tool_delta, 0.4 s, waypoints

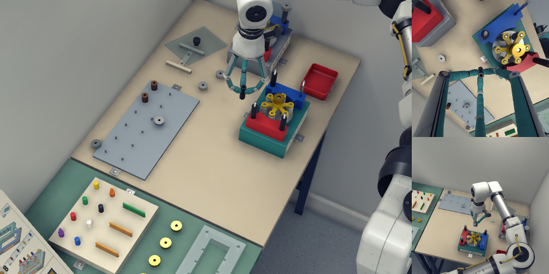R 146 1334 1176, -1 100 0, -4 0 -100, 9, tips 0 -10 198, 11 6 198, -9 5 199. Base. Camera 1439, 3 80 60, 100 -4 0

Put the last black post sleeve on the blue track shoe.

R613498422500501503491t500510496i483490493m516492493 B500500500
